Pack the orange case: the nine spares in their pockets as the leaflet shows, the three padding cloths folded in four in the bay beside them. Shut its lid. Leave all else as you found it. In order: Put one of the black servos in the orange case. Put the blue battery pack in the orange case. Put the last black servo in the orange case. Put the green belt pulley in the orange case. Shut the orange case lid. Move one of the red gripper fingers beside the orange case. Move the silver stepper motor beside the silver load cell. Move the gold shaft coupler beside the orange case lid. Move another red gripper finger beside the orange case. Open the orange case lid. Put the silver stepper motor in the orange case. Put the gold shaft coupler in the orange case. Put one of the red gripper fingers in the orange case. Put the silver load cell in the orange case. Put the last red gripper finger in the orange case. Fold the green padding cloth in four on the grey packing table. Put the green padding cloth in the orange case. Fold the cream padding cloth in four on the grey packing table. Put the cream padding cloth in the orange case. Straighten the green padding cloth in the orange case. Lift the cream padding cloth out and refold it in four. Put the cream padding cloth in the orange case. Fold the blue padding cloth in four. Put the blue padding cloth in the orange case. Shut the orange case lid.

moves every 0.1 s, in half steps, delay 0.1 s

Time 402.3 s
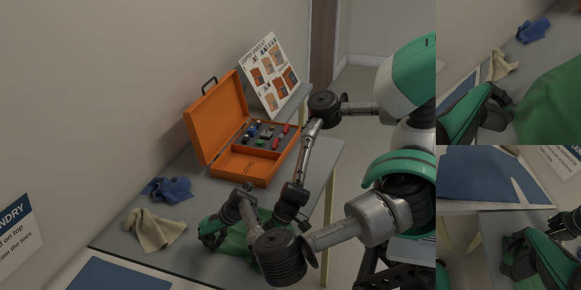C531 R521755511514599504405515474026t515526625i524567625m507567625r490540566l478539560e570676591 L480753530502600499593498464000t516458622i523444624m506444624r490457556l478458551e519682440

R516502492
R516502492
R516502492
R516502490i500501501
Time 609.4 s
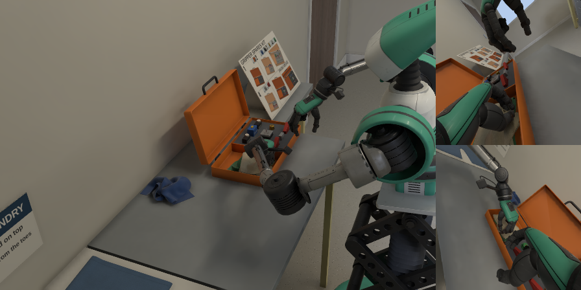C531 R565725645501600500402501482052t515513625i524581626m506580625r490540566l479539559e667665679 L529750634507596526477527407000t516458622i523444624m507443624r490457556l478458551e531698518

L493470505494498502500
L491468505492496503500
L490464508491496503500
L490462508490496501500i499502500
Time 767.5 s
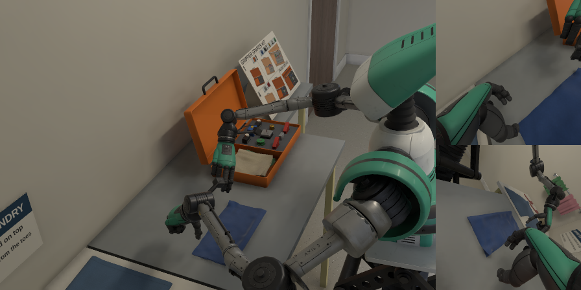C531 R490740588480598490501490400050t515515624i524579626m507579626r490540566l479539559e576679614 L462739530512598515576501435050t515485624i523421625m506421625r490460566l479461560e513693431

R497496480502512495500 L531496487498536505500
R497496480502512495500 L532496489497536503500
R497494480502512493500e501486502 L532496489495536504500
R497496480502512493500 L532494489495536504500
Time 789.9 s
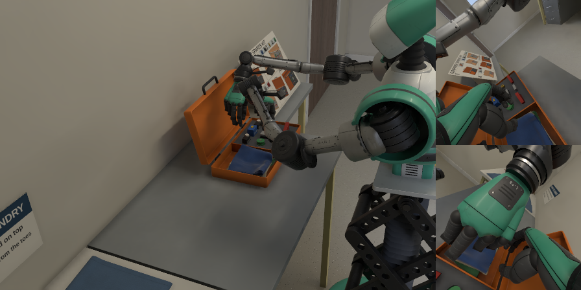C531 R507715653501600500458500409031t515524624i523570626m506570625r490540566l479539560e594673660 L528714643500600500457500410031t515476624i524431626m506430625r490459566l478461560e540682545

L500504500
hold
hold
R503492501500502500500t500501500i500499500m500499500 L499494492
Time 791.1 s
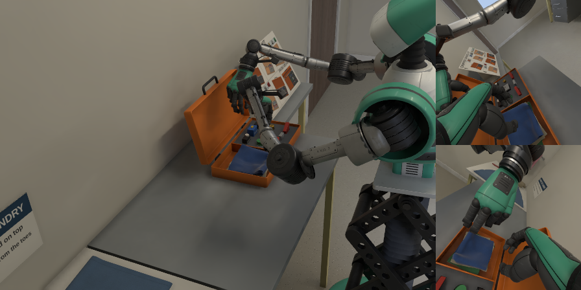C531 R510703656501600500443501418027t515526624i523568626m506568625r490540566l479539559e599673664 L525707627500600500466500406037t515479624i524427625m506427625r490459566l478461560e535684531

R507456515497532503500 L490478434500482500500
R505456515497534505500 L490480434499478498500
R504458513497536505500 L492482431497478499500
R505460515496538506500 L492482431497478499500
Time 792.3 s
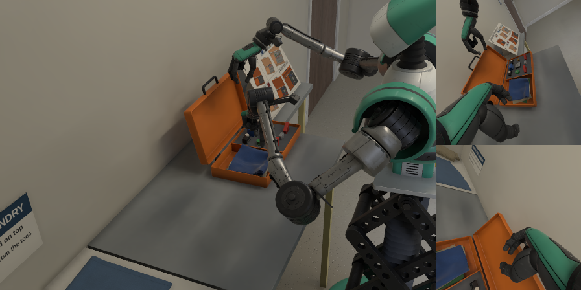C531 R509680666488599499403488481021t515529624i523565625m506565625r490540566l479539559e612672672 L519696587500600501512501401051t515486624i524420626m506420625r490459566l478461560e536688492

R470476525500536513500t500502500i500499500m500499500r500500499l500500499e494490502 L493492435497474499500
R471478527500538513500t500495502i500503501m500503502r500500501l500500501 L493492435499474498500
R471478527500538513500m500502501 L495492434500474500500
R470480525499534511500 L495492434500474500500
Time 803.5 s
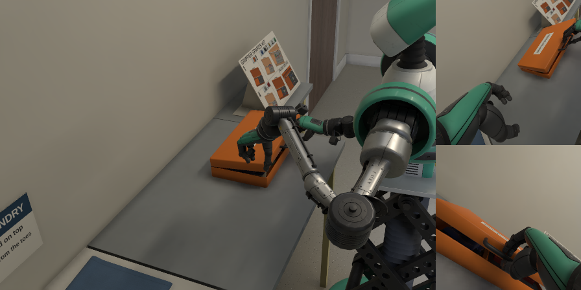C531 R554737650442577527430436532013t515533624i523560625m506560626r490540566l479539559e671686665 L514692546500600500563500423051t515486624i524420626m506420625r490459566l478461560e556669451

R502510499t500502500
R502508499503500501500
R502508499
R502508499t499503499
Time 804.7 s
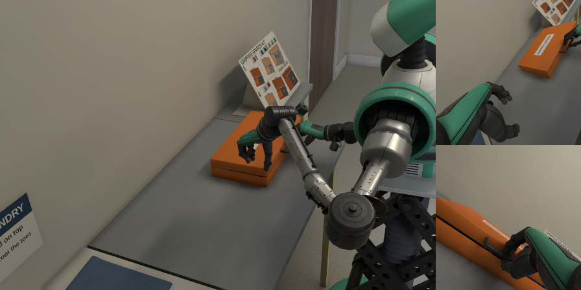C531 R554742650441575528431434531012t515533624i523560625m506560626r490540566l479539559e671689662 L514692546500600500563500423051t515486624i524420626m506420625r490459566l478461560e556669451

R500504500
R500504500
R500504500m500501499
R500504500
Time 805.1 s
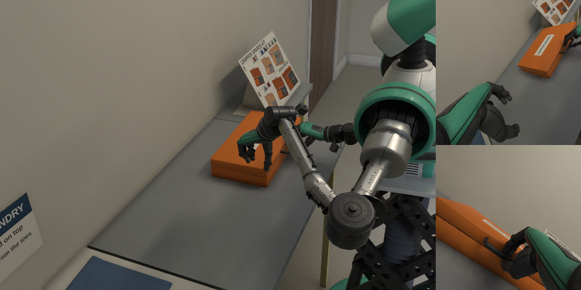C531 R555743650441575528431434531012t515533624i523560625m506560626r490540566l479539559e671690662 L514692546500600500563500423051t515486624i524420626m506420625r490459566l478461560e556669451

hold
R500502500
hold
R500502500t500501500
Rm500501501
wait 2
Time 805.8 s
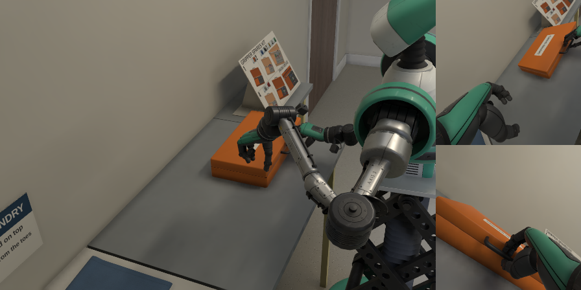C531 R555744650440575528431434531011t515534624i523560625m506561625r490540566l479539559e671690661 L514692546500600500563500423051t515486624i524420626m506420625r490459566l478461560e556669451

Rt500495500i500504500m500504500 Lt500503500i500497500m500497500
R501500502m500505500
Rm500506501
hold
R500498500
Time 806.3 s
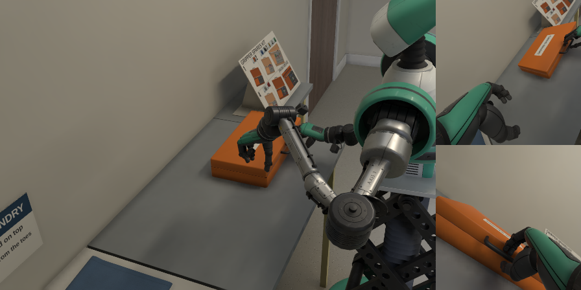C531 R555744650441575528431434531019t515530624i523564625m506563625r490540566l479539559e672690661 L514692546500600500563500423057t515489624i524417626m507417625r490459566l478461560e556669451

R502498499m500505501
R504494499t500497500i500503500m500507501 Lt500505500i500495500m500495500
R507492496m500507501 Lt500508500i500492500m500492500
R511488494
R515486493m500501500
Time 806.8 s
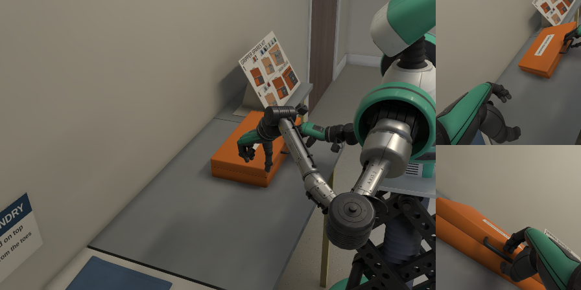C531 R556743649440575528431434531025t515528624i523566625m506569626r490540566l479539559e672689662 L514692546500600500563500423065t514493624i524413626m507413625r490459566l478461560e556669451

R515482493m500497499
R513482494499498498500m500496499
R511478496498496494500t500493501i500506500m500503500 Lt501506500i500495500m500495500
R507472502496492489500t500488500i500512500m500511500 Lt501508500i500492500m500492500
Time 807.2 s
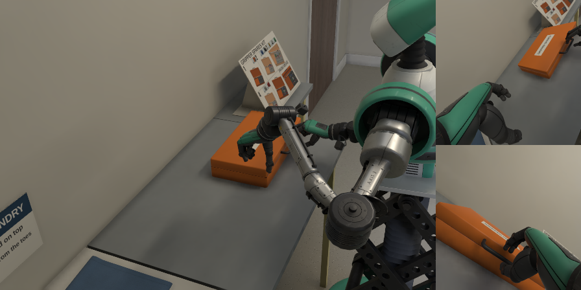C531 R558740648441576528431435531026t515527624i523567625m506569625r490540566l479539559e674686664 L514692546500600500563500423072t514497624i524410626m507409625r490459566l478461560e556669451

R504466505492488484500t500487500i500512500m500512500
R500462506491482480500
R496458508492480475500t501499500i501500500m500500499 Lt500504500i500497500m500496500
R492454509493480473500t501496500i500504500m500503500 Lt500508499i500492499m500492500
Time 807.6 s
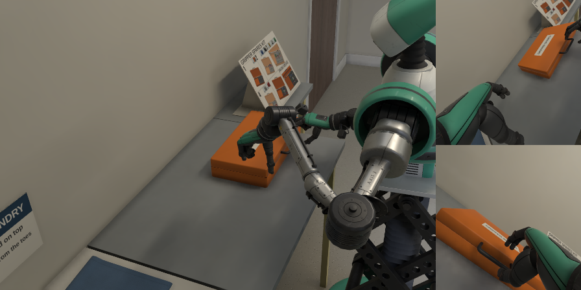C531 R560734649447582520422443528050t514514624i523579625m506580625r490540566l479539559e672673671 L514692546500600500563500423088t515505624i524402626m507402625r490459566l478461560e556669451

R492454509495478472500t500491500i500509500m500509500
R490454508495478472500t500485500i500515500m500515500
R489454510497478472500t500483500i500515500m500517500
R489452510497478472500t500482499i500516499m500518500
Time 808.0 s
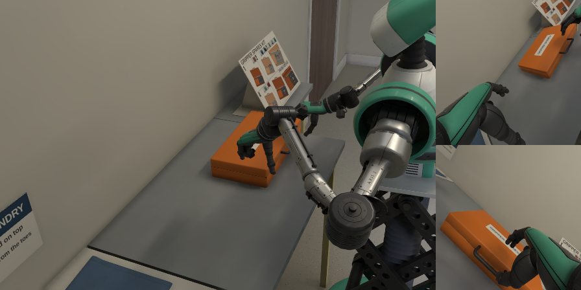C531 R559725650461592509410460517066t515506624i524588626m506588625r490540566l479539559e667654678 L514692546500600500563500423096t515512623i524394624m507394625r490459566l478461560e556669451

R489452510497478473500i500512499m500513500
R486452509497478473500t500493499i500508499
R488456508497478473500e487488504
R489462506496480476500e472458505
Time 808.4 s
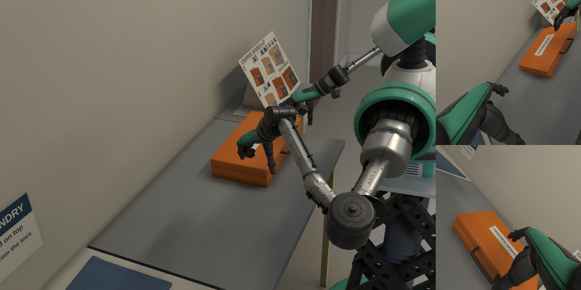C531 R556715652478598503403478504096t515488623i524605624m506605625r490540566l479539559e665644679 L514692546500600500563500423096t515512623i524394624m507394625r490459566l478461560e556669451

R492470503496484482500e463430502
R492476501498488488500e466432499
R496486501500494494500
hold
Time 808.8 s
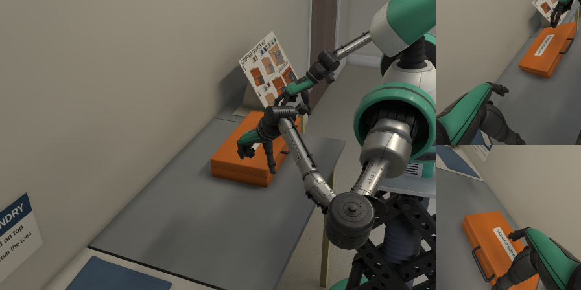C531 R555709653491600499401491492096t515488623i524604625m506606625r490540566l479539559e660634680 L514692546500600500563500423096t515512623i524394624m507394625r490459566l478461560e556669451

hold
hold
R500500500
hold
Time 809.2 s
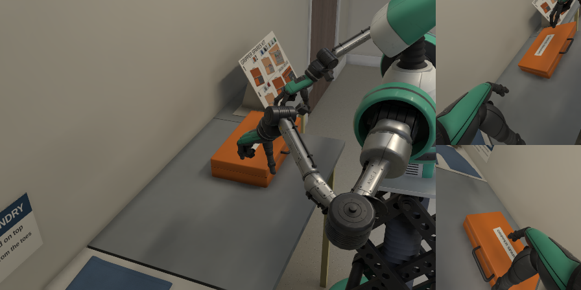C531 R555708653492600499401492491096t515488623i524604625m506606625r490540566l479539559e659633679 L514692546500600500563500423096t515512623i524394624m507394625r490459566l478461560e556669451

hold
hold
hold
hold
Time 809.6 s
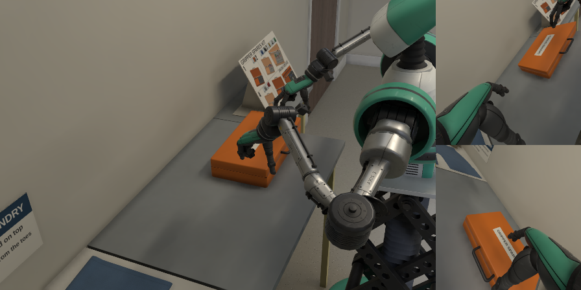C531 R555708653492600499401492492096t515488623i524604625m506606625r490540566l479539559e659632679 L514692546500600500563500423096t515512623i524394624m507394625r490459566l478461560e556669451

hold
hold
hold
hold
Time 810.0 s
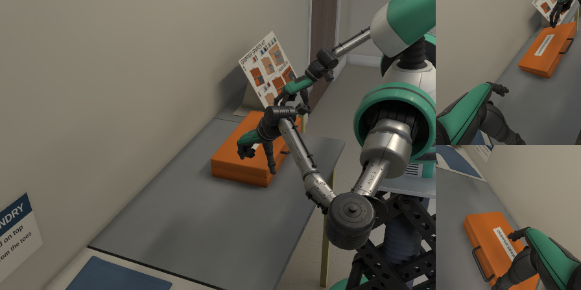C531 R555708653492600499401492492096t515488623i524604625m506606625r490540566l479539559e659632679 L514692546500600500563500423096t515512623i524394624m507394625r490459566l478461560e556669451

done
